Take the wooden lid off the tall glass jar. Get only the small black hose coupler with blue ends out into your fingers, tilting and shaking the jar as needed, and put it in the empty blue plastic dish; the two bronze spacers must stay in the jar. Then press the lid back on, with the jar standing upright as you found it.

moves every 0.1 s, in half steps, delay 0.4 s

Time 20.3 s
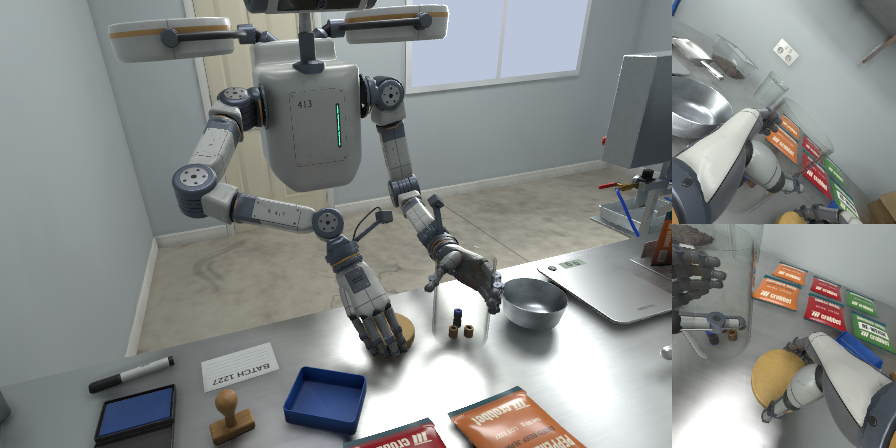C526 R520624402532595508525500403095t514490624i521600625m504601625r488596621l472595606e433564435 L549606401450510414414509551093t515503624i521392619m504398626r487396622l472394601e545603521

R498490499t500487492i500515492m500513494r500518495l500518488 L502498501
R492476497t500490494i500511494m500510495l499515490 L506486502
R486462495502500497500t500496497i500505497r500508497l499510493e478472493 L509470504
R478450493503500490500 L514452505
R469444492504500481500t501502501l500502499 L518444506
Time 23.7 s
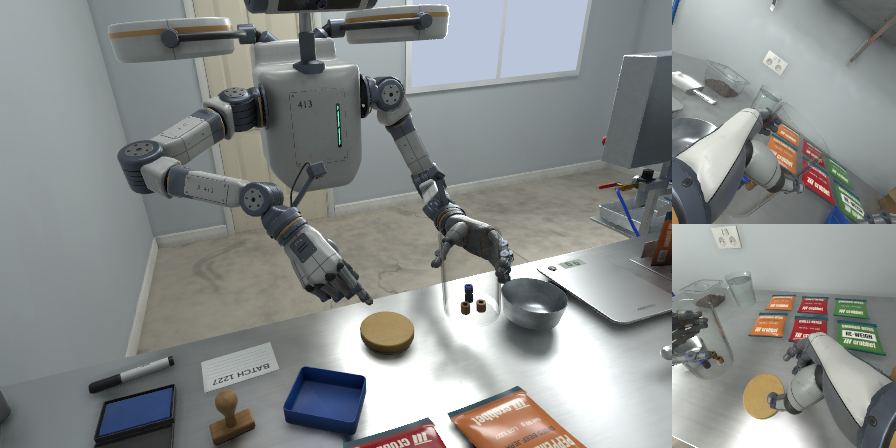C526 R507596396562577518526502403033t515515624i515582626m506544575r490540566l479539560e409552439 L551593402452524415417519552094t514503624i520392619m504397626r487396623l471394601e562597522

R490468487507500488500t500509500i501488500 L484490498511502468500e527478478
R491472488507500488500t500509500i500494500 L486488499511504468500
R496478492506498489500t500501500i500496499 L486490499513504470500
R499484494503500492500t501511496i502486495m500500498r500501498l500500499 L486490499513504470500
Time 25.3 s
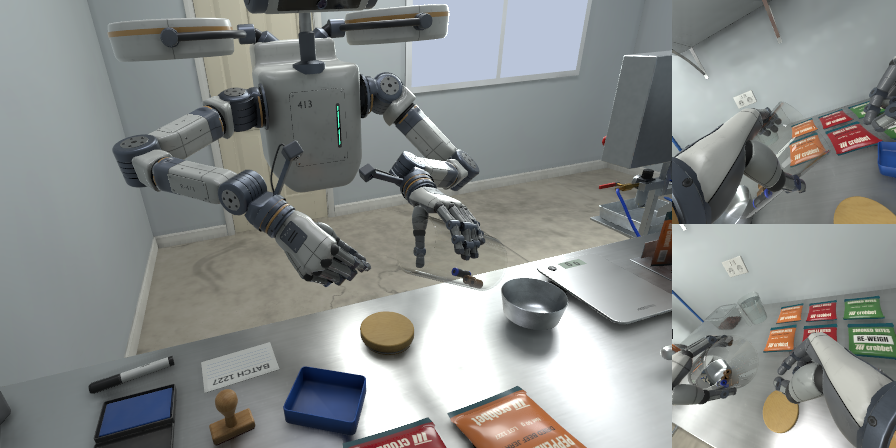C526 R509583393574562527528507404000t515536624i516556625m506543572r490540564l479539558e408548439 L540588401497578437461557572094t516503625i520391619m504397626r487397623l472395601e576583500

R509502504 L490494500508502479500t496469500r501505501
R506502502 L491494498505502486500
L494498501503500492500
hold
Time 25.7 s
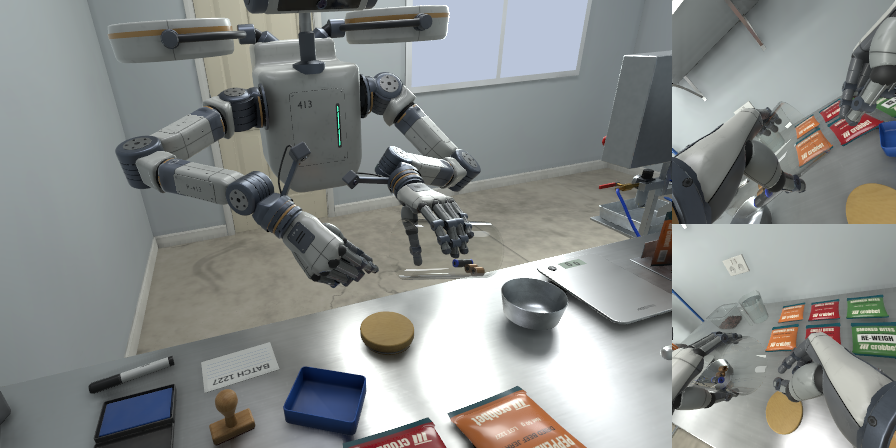C526 R511584393574562527528507404000t515536624i516558626m506543574r490540566l478539560e410549438 L537587401514582444475558578094t516503624i521391619m504397626r487397623l472395601e574581492

hold
R509502504506500502500t500499500i500501500 L500496500501500496500
R520504507512500504500e522494487 L497494500502500494500t495469500
R531508508520498507500e534492481 L497494500503500492500
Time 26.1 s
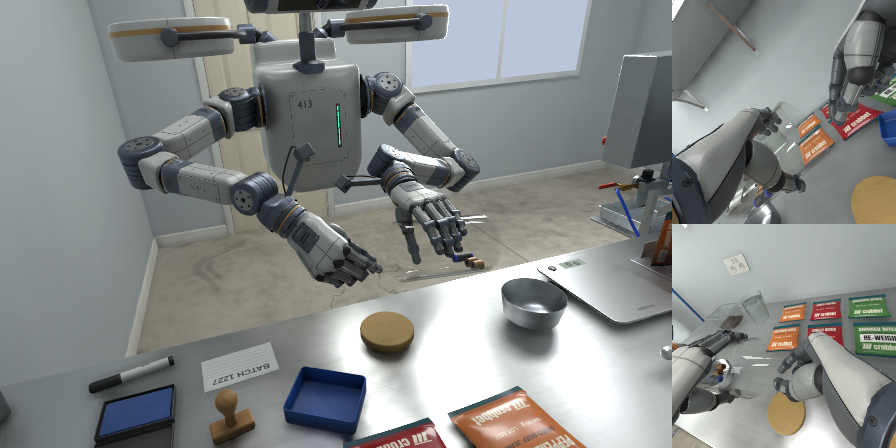C526 R513584394574562527528507404000t515536624i516558626m506543574r490540566l478539560e411549438 L535586400520582447480557580094t516503624i521391619m504397626r487397623l472395601e572579489

R537512510524498508500e543496480 L497496500503500492500
R532516511521498506500e536500485
R518516509512500504500e524502491 L500496500
R508514506
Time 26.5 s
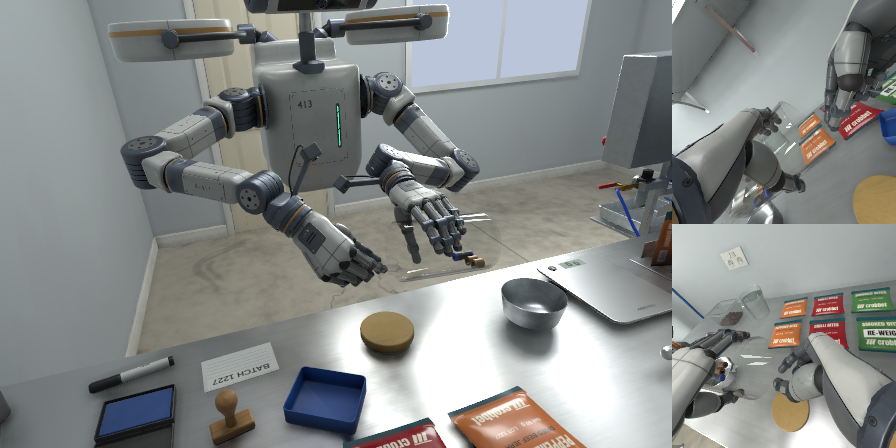C526 R516585395573561531528514405001t515535624i516559626m506543574r490540566l478539560e413549436 L535586400522582447481557580094t516503624i521391619m504397626r487397623l472395601e572579488

R502510504
R500506500
hold
hold
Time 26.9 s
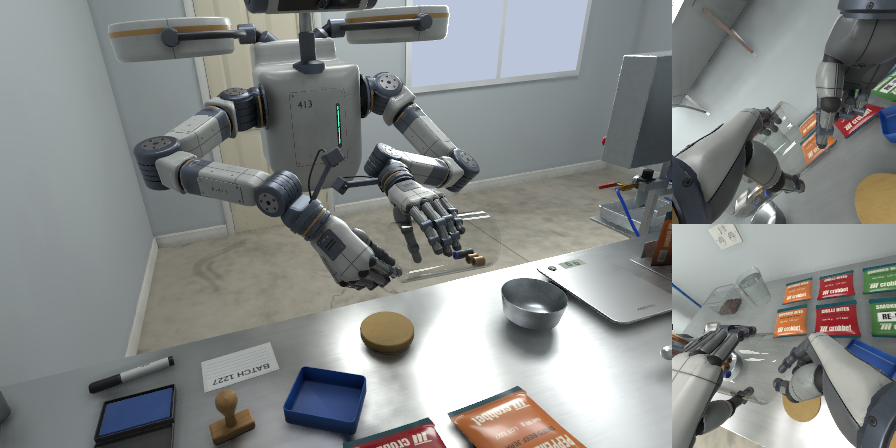C526 R521588397570559539528527408001t515535624i516559626m506543574r490540566l478539560e420549433 L535586400524582448483556581094t515503624i521391619m504397626r487396623l472395601e571579487

hold
hold
Ri499502500
L499494502
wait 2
Ri499503501
hold
L499494502501500498500
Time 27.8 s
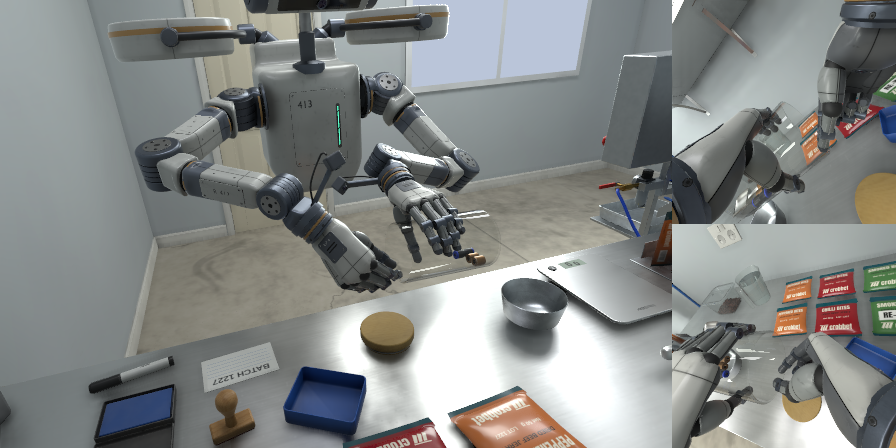C526 R522589397570560539528527408001t515535624i516558625m506543574r490540566l478539560e421549433 L535586400524582448483556581094t515503624i521391619m504397626r487396623l472395601e571579487

Ri499504501 L497490500504500491500
L493486500506500482500
L490482500508500473500
L488480499511502468500
Ri499505501 L485478496512502467500
L485478496512500467500
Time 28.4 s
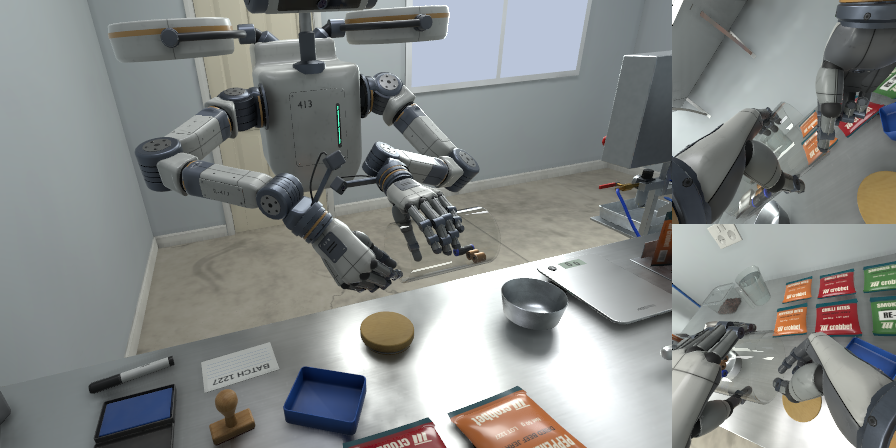C526 R522589397570559539528527408001t515535624i516558625m506543574r490540566l478539560e421549433 L535585400528582450485555582094t515503624i521391620m504397626r488396623l472395601e571578486

L484482498510500470500
L487486498508500476500
L491490498505500486500
Ri499505502
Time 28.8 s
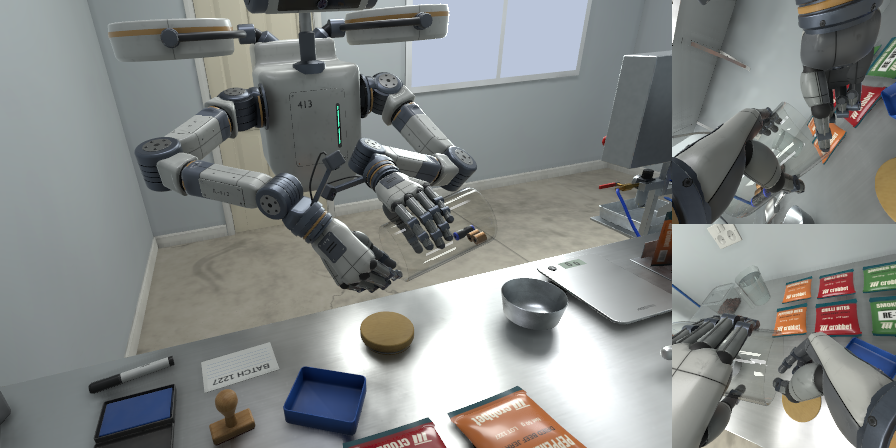C526 R521589397570560539528527408001t515535624i516558625m506543574r490540566l478539560e420549433 L533581400547576456498551586094t514503624i522392620m504397626r488396623l472395601e567575479

Ri499503501 L503502502497502510500e513502510
Ri500498500 L509506504492502521500
Ri500496499 L512510507490500530500
Ri501496499 L512512507490498533500
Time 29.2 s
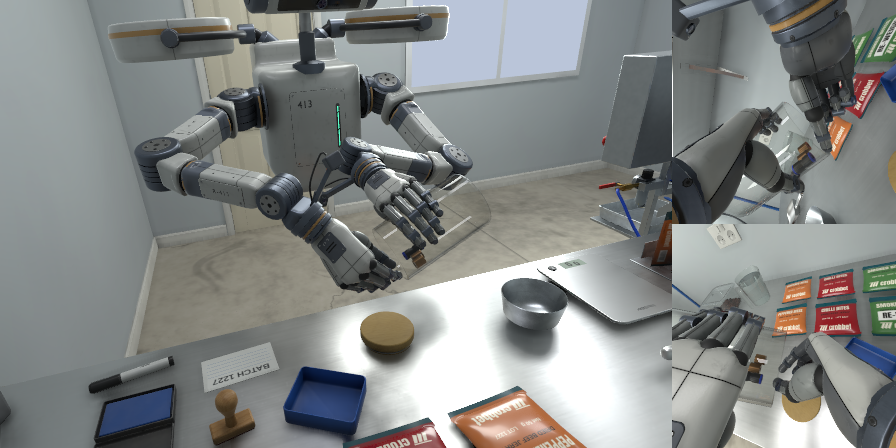C526 R521589397570560539528527408003t516535624i515561626m506543574r490540566l478539560e420549433 L532579399558570460505547588094t514503624i522392620m504397626r488396623l472395601e563572474

L511514506488500533500t499469501m500523500r501507501e524516535
Ri501497499 L509516504488500533500e522516537
Ri501496498 L508514503491500528500e517514530
L505512504494500521500e510512523
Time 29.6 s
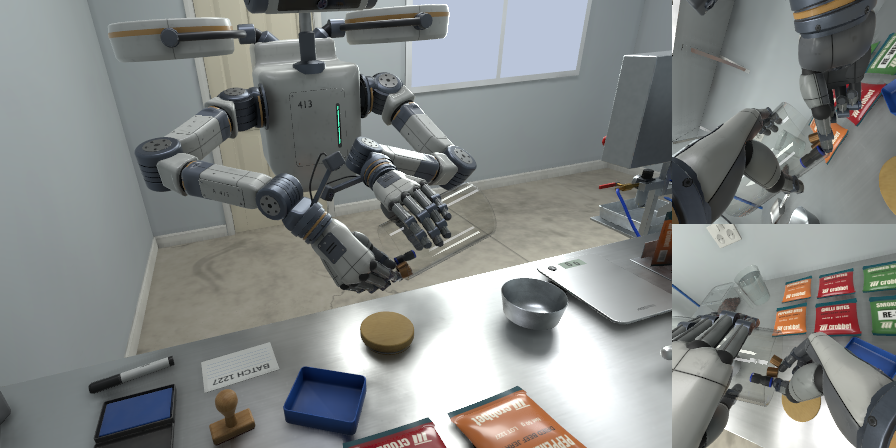C526 R521590397570560539528527408003t515535624i515561626m506543574r490540566l478539560e420549433 L534581400543578455495552585094t513503624i522392620m504397626r488396623l472395601e567575479

Ri501495498 L502508501496500512500t501469501i500504501r501505501e505508514
Rt499500500i501494499 Le500502503
Rt500504499i501494498
Rt500507498i501492498m500500498r500500498l501500498 Lt502469501
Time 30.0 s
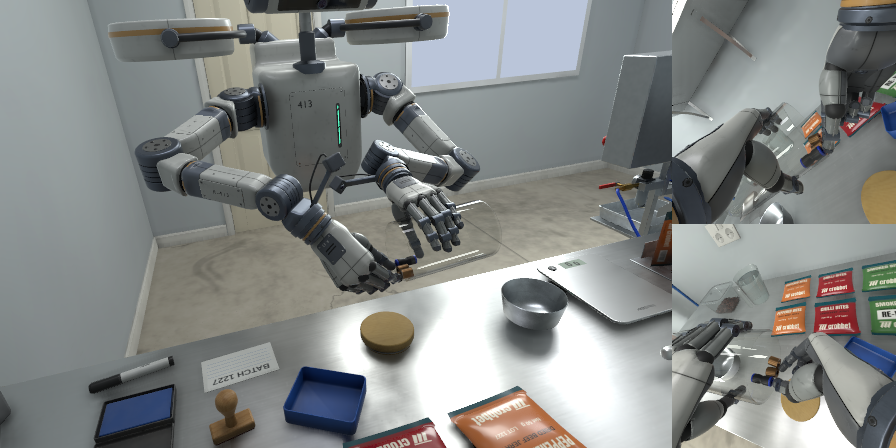C526 R521590397570560539528528408003t515535624i515562626m506543574r490540566l478539560e420549433 L535584400527581449485556581094t512504624i521392620m504397626r488396623l472395601e571577485

R503494502501498498500m500500497r500500497
R503488502505498504500t500506498
R503480502510498507500t500504499i501492498m500500498l500501498
R503472502514496511500t501504499i502490497m500500498r500501499 Lt503469501m500523500
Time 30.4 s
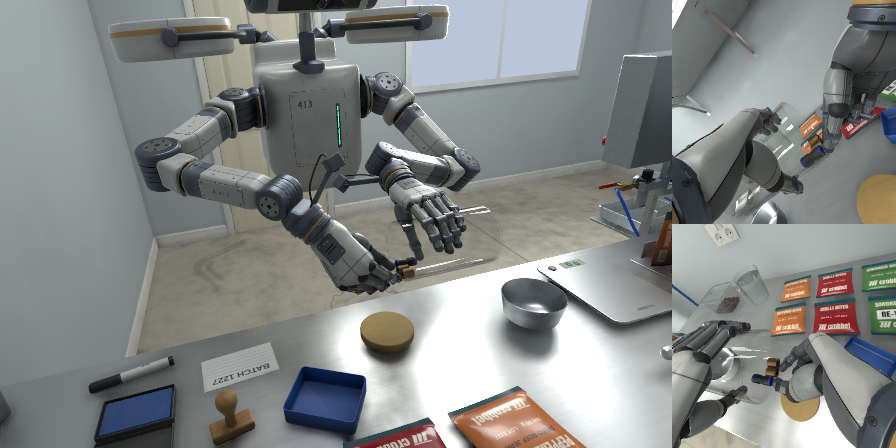C526 R521590397570560539528528408003t515535624i515562626m506544574r490540566l478539560e420549433 L536585400524582448483557580094t512503624i521392619m504397626r487396623l472395601e572578487

R504468501518496516500t501504499i502489497r500501499
R506474502513496510500t500504499i502488496r500501499
Rt500504498i502486495m500500499r500500499l500500499
Rt500504498i503484494m500500499r500500499
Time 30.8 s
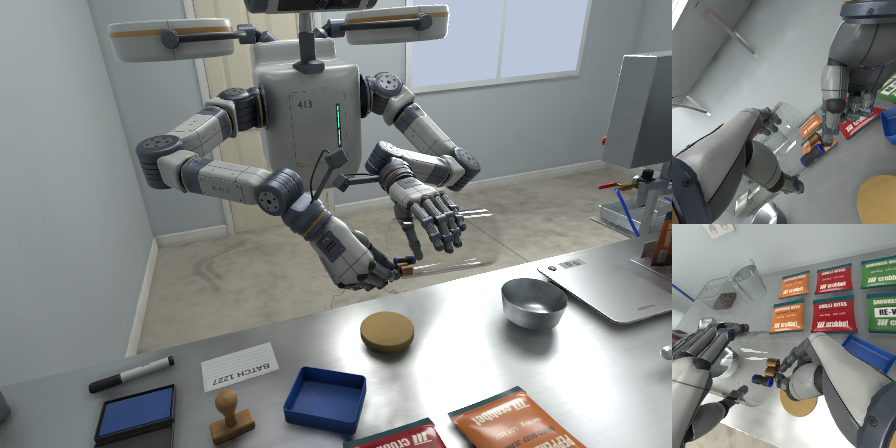C526 R520588397567561543527534410000t515542622i515560626m507544571r490540563l479540557e421548433 L535584400524582447483557580094t514503624i520392619m504397626r487396623l472395601e572578487

R500500500500500500500t501504498i503483494r500500499 L499496502501500498500
Rt500503499i503483494m500500499r500500499
Rt501504498i503485494m500500498l500500499 Lt499469501i502506502r500503501
Rt501506497i503485493r500500499
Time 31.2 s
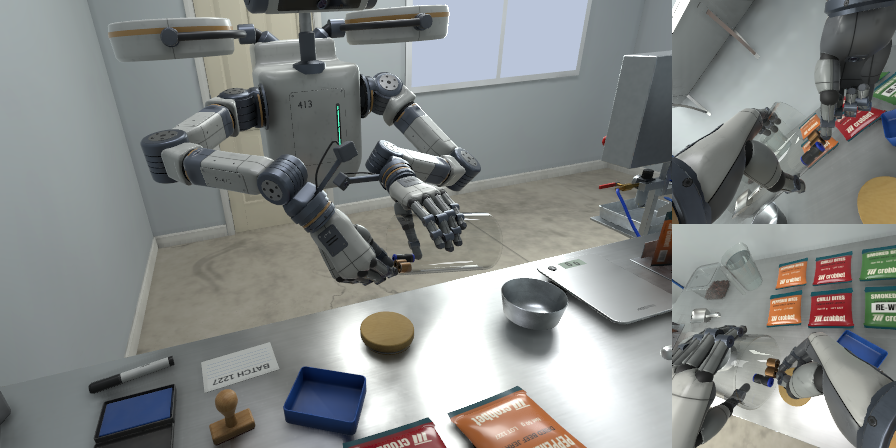C526 R519586397561562548525543413000t516547621i515561626m507544570r490541562l479540556e425545431 L535584400523582447482557580094t516503624i519391619m504397626r488397623l472395601e572578487

Rt501507496i503484493
R504490505503498500500t500501499i502490496m500500497r500500497l501501498 Lt497469501i502505502r500505501
R510474510511496506500t498488504i499504501m500500507r500499505l501499505
R516462512514494511500t499491503i500501500m500500505r500499504l501499504
R517464510514496511500t499494502i500496499m500500504r500500503l500499503
